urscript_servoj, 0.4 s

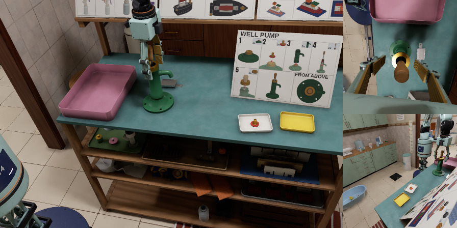R joints -46 42 104 0 34 53, 561 558 205, 1 0 -100, 10 99 0, 110. Torso joints 279. Base. Camera 981 -469 935, -25 69 -67, 96 25 -11
servoj([-0.8111, 0.7351, 1.8152, -0.0044, 0.5858, 0.9197])
rq_move(96)
set_torso([0.279])
set_base([0.000, 0.000, 0.0000])

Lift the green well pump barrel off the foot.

servoj([-0.8185, 0.7344, 1.8297, 0.0133, 0.5697, 0.9113])
set_base([0.000, 0.000, -0.0004])
